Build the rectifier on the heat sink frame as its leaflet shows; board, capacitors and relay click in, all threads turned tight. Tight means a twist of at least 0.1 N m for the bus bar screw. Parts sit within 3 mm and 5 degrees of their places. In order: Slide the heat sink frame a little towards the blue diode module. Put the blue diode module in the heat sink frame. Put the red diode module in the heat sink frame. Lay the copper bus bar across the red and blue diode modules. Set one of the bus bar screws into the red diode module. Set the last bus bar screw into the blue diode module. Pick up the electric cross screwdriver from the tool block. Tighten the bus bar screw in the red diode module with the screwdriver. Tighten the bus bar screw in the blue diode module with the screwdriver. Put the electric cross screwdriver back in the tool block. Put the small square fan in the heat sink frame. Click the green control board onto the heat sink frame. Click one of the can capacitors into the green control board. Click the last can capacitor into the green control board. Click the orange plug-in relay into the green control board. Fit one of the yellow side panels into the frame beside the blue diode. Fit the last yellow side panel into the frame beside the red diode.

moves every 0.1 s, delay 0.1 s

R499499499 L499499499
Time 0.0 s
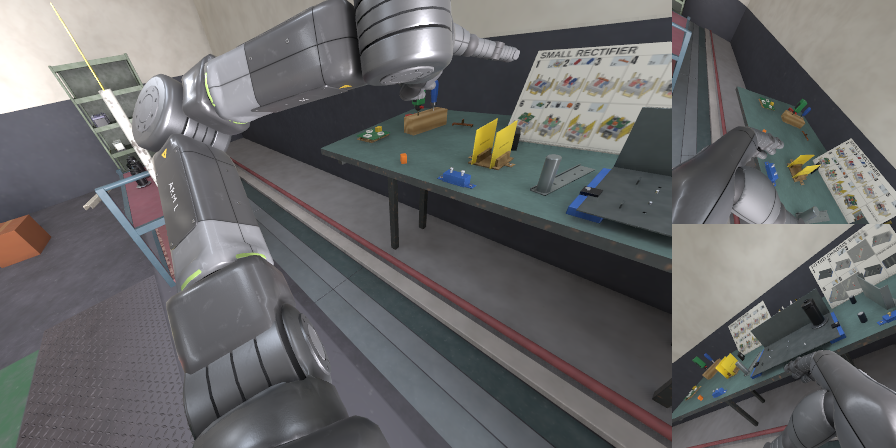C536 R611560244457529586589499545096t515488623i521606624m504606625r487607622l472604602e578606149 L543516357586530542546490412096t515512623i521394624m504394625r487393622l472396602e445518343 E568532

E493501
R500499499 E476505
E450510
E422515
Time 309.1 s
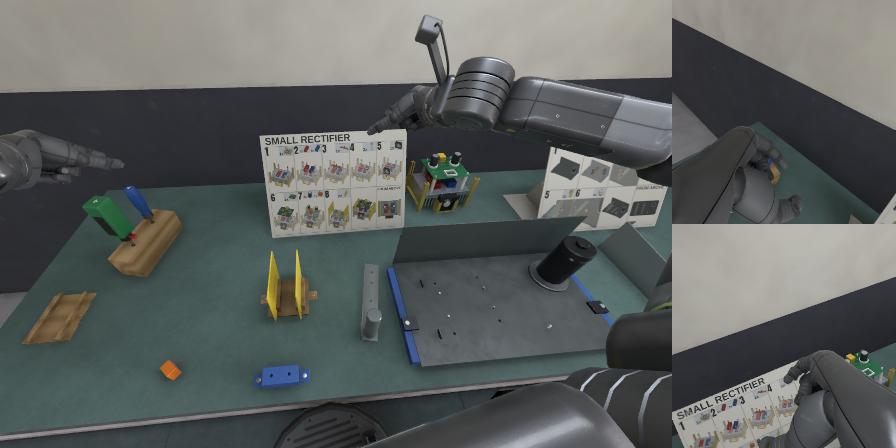C547 R525564382433564538549500587047t515504625i515589625m506544574r490540566l479539560e620545305 L402566347538564567587499452021t515478624i515427626m506456574r490459566l478461560e372540240 E484547

B498517522
hold
hold
hold
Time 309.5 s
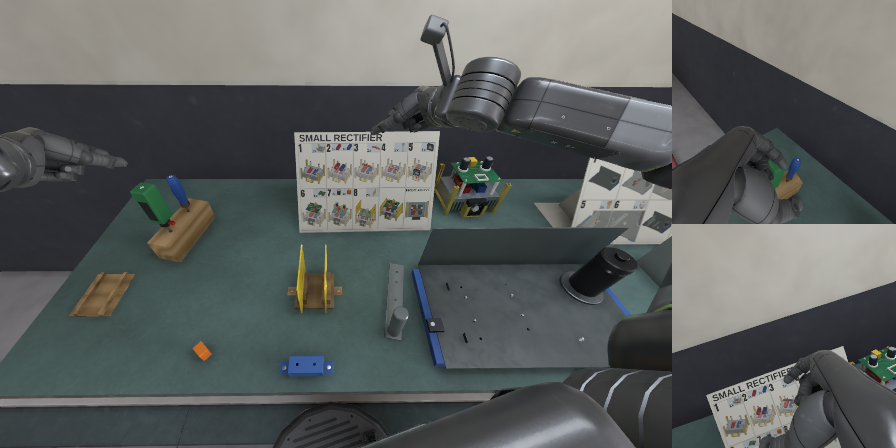C547 R526564382433564538549500587047t515504625i515589625m506544574r490540566l479539560e616545308 L404564347537564567587500451021t515478624i515427626m506456574r490459566l478461560e368540239 E484547

hold
hold
hold
hold
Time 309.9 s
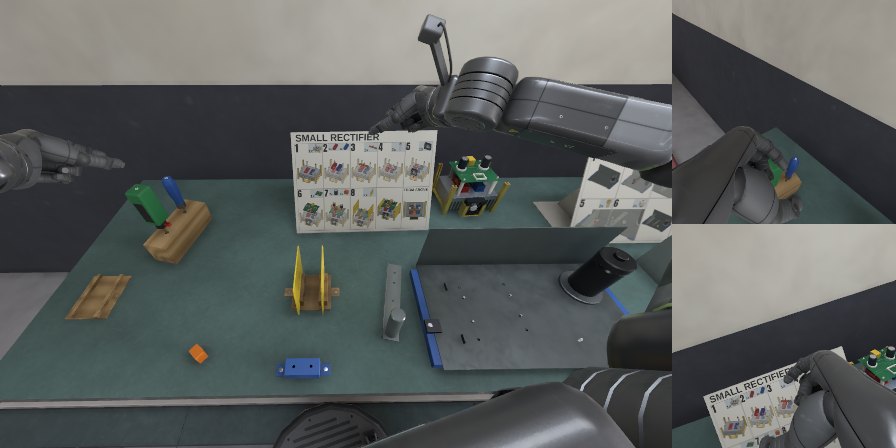C547 R525564382433564538549500587047t515504625i515589625m506544574r490540566l479539560e615545306 L402565347537564567587500451021t515478624i515427626m506456574r490459566l478461560e367540237 E484547

hold
hold
hold
R491510493500496499500t500505500i500495500
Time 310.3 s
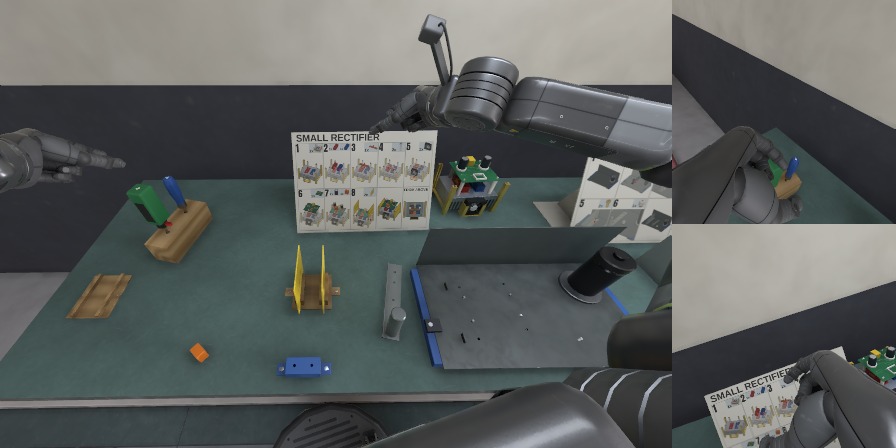C547 R525564382433564538549500587047t515504625i515589625m506544574r490540566l479539560e615545307 L402564347537564567587500451021t515478624i515427626m506456574r490459566l478461560e367540237 E484547

R479518484500491498500t500510500i500489500
R472524478500488498500t500511500i500489500
R469527476501486498500t500502500i500498500
R468528475501486497500t501508499i501492499m500500498r500500498l500501498 L501501502
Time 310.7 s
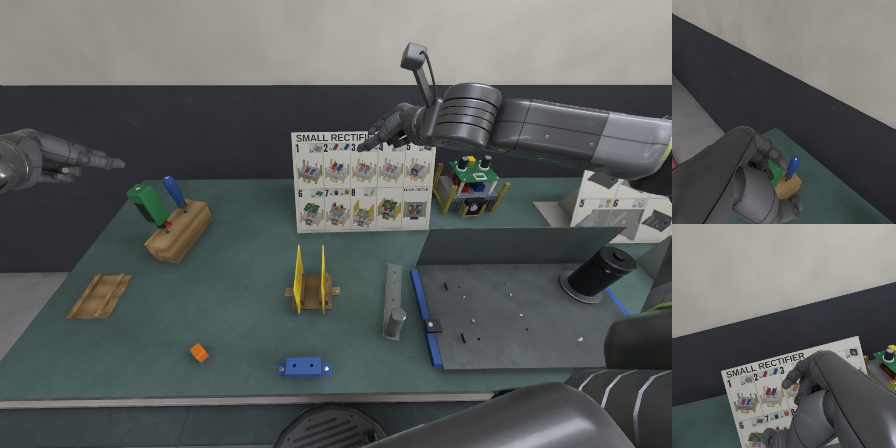C547 R515572374430566529536498593033t515514625i515579626m506544574r490540566l479539560e614546308 L402565347537564567587500451021t515478624i515427626m506456574r490459566l478461560e367540237 E484547

R467529475500486497500t500501500i500498500m500500501r499500500l500501500
R467528475500486497500t500499500i500499500m500500501r500500501e485502515
R467528475500486497500t499500500i499502500r500500501l500500501e484502516
R467528475500486498500t500501500e481504517
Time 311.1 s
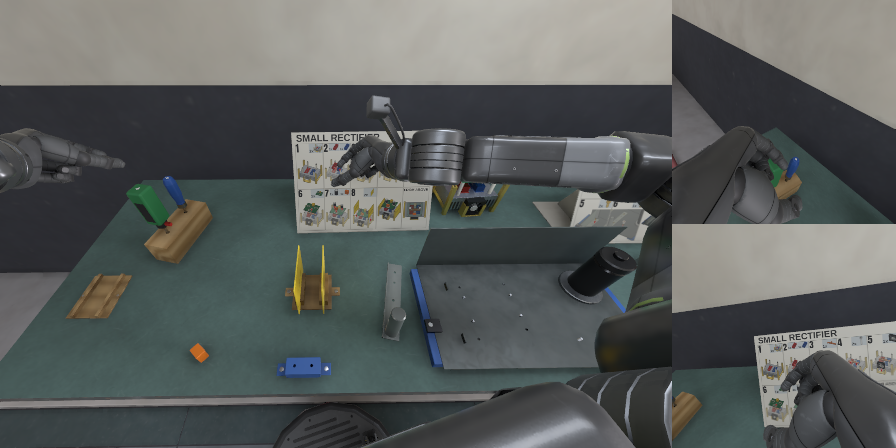C547 R500584361429569514516496599030t515515624i515577625m506544574r490540566l478540559e609549313 L402564347537564567587500451021t515478624i515427626m506456574r490459566l478461560e367540237 E484547

R468529475500486498500
R467528475500486497500
R467527475501486497500
R467528475501486497500
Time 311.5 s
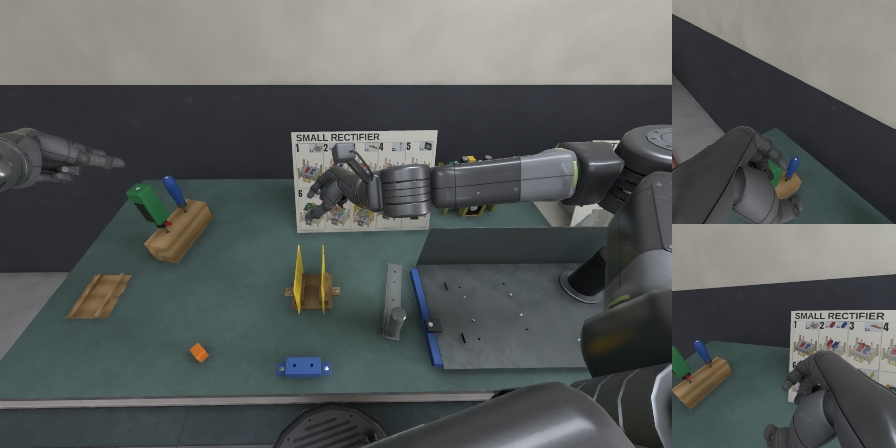C547 R486595349430572500494495600029t515516624i515577625m506544574r490540566l478539560e601552320 L402564347537564567587500451021t515478624i515427626m506456574r490459566l478461560e367540237 E484547

R468528475500486497500e469509518
R467529475500486497500e465508518
R467528475500486498500
R466528475500486498500
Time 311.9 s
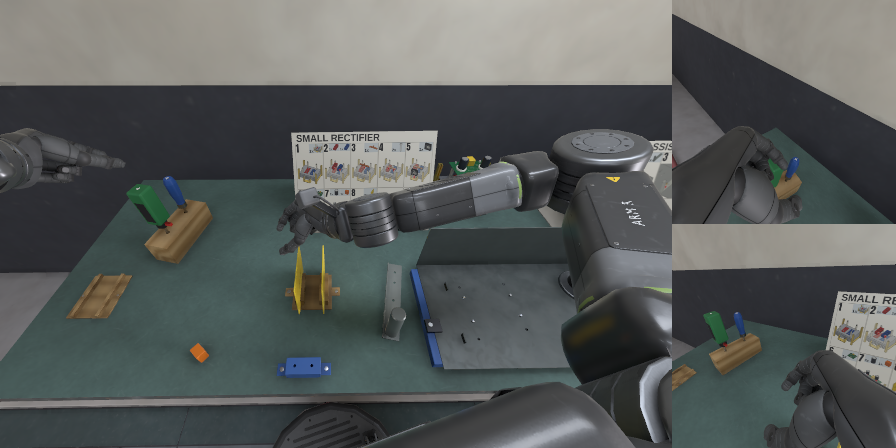C547 R471607337435575486473495596029t515516624i515577625m506544574r490540566l478539560e589557327 L403565347537564567587500451021t515478624i515427626m506456574r490459566l478461560e367540237 E484547

R466528475500486497500
R467528475500486497500
R467528474501486497500e455510509
R467527474501487497500e454509507
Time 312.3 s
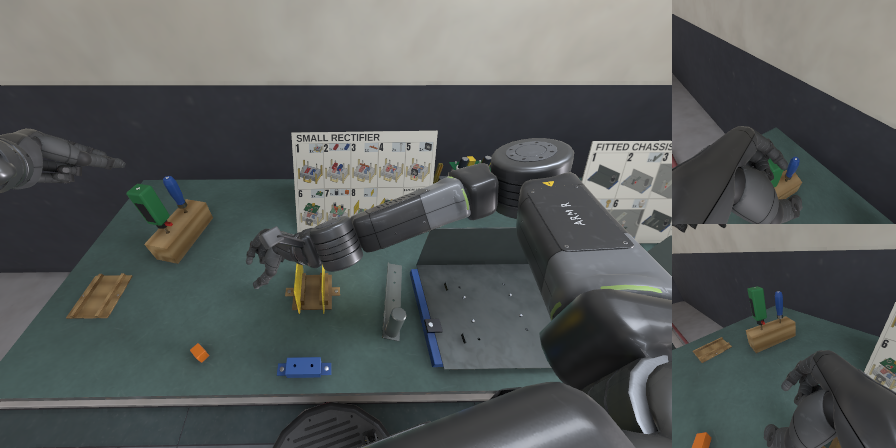C547 R456619324443578473453496588029t515516624i515577625m506544574r490540566l478539560e573563332 L403565347537564567587500451021t515478624i515427626m506456574r490459566l478461560e368540237 E484547

R467527475500487498500e453509504
R466527475500486498500e452509501
R466528475501486497500e450510498
R466528474501486497500e453518494
